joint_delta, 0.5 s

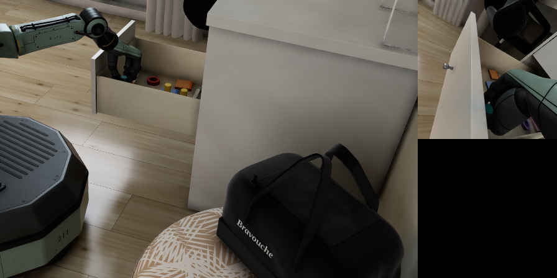R joints 29 -13 109 7 -59 -16, 452 -166 397, -1 -4 -100, 96 -27 0, 12, tips 20 40 148, 31 71 149, 7 72 149, -14 52 67. Torso joints 320. Camera -809 -1072 1271, 75 34 -58, 48 -87 11

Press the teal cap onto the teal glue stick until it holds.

R522515486514496475488t501516495i498491497m500493497r500500500
